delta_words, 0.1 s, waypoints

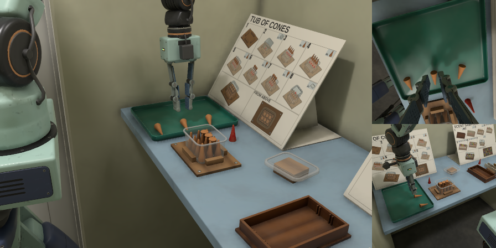R -9 407 1022, 4 99 -10, 91 0 41, 23. Camera 476, 0 42 91, 100 0 0

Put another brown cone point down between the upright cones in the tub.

R left 2 down 3 away 4 tipnear 2 cw 5 tipright 1
